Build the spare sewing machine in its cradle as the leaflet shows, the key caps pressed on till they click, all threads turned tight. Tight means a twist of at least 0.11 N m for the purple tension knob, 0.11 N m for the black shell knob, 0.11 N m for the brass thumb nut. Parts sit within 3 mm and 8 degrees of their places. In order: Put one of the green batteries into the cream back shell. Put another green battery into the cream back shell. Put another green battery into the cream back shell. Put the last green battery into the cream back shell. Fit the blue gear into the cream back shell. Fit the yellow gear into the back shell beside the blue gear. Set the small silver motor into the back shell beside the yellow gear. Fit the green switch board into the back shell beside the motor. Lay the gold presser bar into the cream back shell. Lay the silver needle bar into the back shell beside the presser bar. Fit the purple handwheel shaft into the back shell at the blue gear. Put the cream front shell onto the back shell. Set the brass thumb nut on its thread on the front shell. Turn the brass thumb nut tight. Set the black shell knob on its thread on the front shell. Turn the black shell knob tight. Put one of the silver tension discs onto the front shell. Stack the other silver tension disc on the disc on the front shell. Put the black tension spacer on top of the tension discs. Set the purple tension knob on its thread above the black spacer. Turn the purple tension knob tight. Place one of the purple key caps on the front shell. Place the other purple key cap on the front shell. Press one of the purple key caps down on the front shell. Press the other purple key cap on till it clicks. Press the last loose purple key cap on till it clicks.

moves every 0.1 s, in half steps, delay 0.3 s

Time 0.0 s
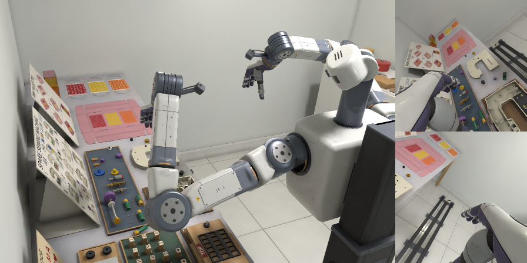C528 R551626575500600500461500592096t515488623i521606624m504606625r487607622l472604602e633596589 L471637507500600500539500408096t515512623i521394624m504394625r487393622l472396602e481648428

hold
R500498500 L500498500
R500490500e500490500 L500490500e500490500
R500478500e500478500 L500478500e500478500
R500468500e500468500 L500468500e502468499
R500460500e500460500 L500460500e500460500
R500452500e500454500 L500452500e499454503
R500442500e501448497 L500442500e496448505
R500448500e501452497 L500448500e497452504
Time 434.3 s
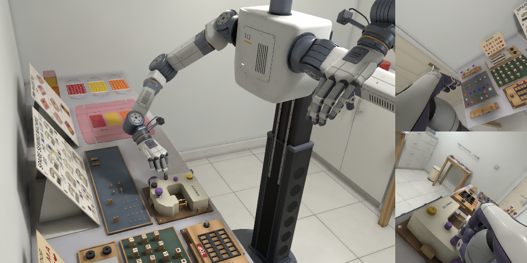C528 R472693532528593478556465425000t521544580i517546624m506543574r490540566l478539560e462628630 L568578431500600500585500553096t515512623i521394624m504394625r487393622l472396602e643589452

R515474499i499504501
R535472493
R551486490i500499500
R542506490i500498499
R523516493
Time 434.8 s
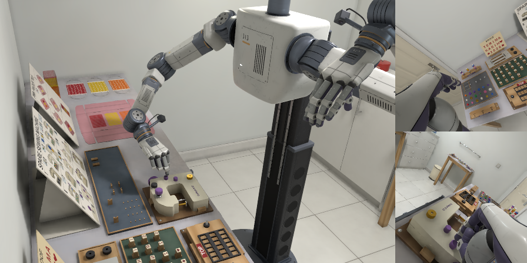C528 R475689531527594480557468424000t521544580i517550625m506543574r490540566l478539560e461626632 L566577430500600500585500553096t515512623i521394624m504394625r487393622l472396602e643589452

R507514496
Ri500498500
R501502502
hold
Ri500501501
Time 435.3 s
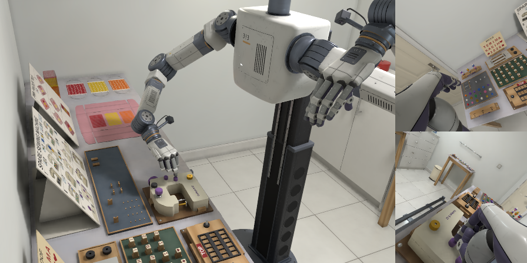C528 R481691530527594480557468424000t521544580i517547624m506543574r490540566l478539560e462628632 L566578430500600500585500553096t515512623i521394624m504394625r487393622l472396602e643589452

R500504500
R500510500
R501514502
R501514502
R501516502
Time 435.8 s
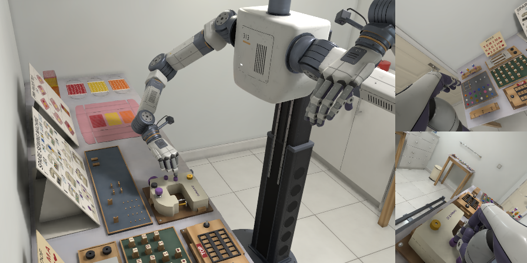C528 R481692530527594480557468424000t521544580i518547624m506543574r490540566l478539560e463628632 L566578430500600500585500553096t515512623i521394624m504394625r487393622l472396602e643589452

R500522504i499502501
R500526504
R500532504
R500538504
R500542504
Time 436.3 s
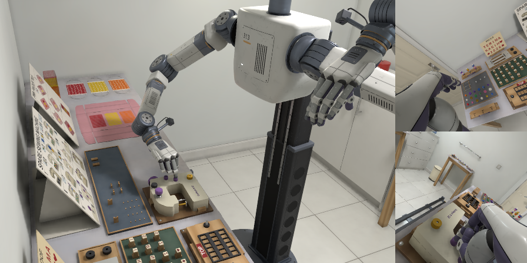C528 R481693530527594479557467425000t521544580i517547624m506543574r490540566l478539560e463629632 L567577430500600500585500553096t515512623i521394624m504394625r487393622l472396602e643589452

R500544504
hold
R500546504
hold
hold
hold
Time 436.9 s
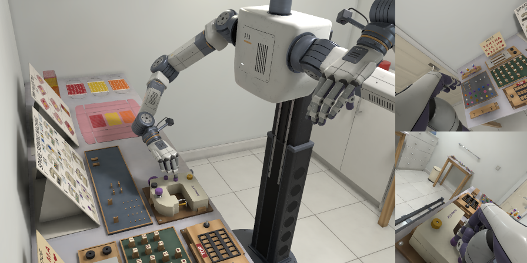C528 R481693530528593478556465425000t521544580i517547624m506543574r490540566l478539560e464630631 L567577431500600500585500553096t515512623i521394624m504394625r487393622l472396602e643589452

hold
Ri499503501
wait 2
R499504498i499504501
R500500500
R503482496
R501458502501500502500i499504501
R496434513508500512500i499503501
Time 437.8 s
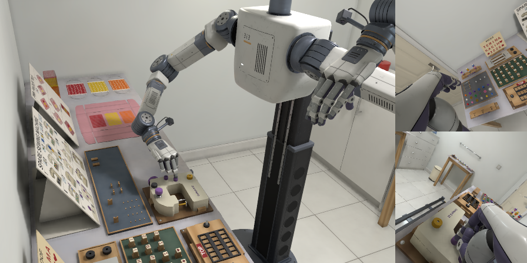C528 R481693530527594480557467424000t521544580i517548624m506543574r490540566l478539560e463630632 L567578430500600500585500553096t515512623i521394624m504394625r487393622l472396602e643589452

R490422523516500523500i500502501
R482416532523500531500i500499500e455416518
R482418534525500532500i500499500
R485434528523500527500
R490454521516500519500
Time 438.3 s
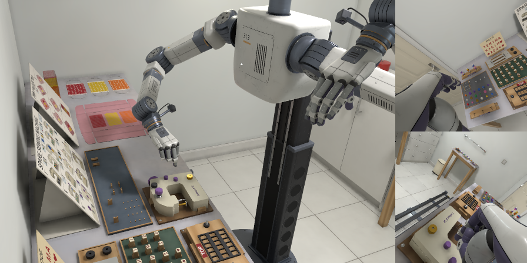C528 R479678534514598489560482422000t521544580i517549625m506543574r490540566l478539560e457617636 L567577430500600500585500553096t515512623i521394624m504394625r487393622l472396602e643589452

R495476512
R498492505
R500500500500500500500
hold
hold
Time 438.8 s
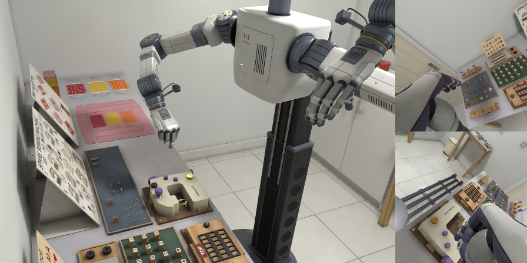C528 R476667540500600500561500421000t521544580i517548625m506543574r490540566l478539560e453608637 L567578430500600500585500553096t515512623i521394624m504394625r487393622l472396602e643589452

Rt500500502i500503501m500500501
Rt499498518i499517504m500501512r500499505l500500501
Rt497481538i500533504m499513533r499502526l501497514
Rt495458540i503543500m498542546r498529550l499510538
Rt496448524i504538497m499554537r498557548l494543546
Rt498466507i502523496m499543516r499557527l493565526
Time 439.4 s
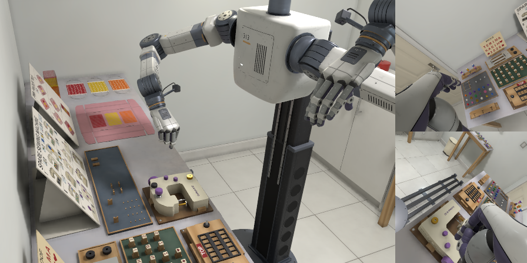C528 R476667539500600500561500421000t520544591i516559627m506543582r490539570l478538561e453608637 L567578430500600500585500553096t515512623i521394624m504394625r487393622l472396602e643589452

Rt499483498i502515496m500522502r499539504l496553503
Rt500493498m500512499r500515498l500522495
Rr500508498l501506497
Rt500497499l500503499
hold
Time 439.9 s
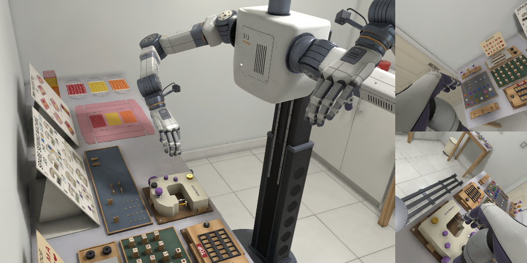C528 R476667539500600500561500421093t515492624i520600626m504600625r488601623l472599605e453608637 L567578430500600500585500553096t515512623i521394624m504394625r487393622l472396602e643589452

hold
Rl500502499
hold
hold
hold
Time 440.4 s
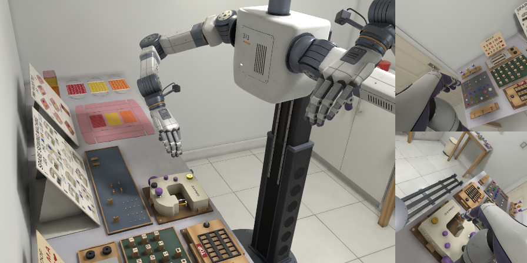C528 R476667539500600500561500421096t515488623i521602625m504606625r488607621l472603603e453608637 L567578430500600500585500553096t515512623i521394624m504394625r487393622l472396602e643589452

hold
hold
hold
hold
hold
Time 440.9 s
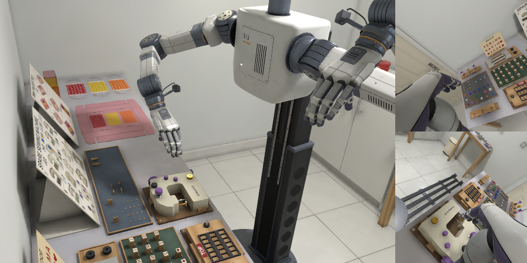C528 R476667539500600500561500421096t515488623i521602625m504606625r488607621l472605602e453608637 L566578430500600500585500553096t515512623i521394624m504394625r487393622l472396602e643589452

done
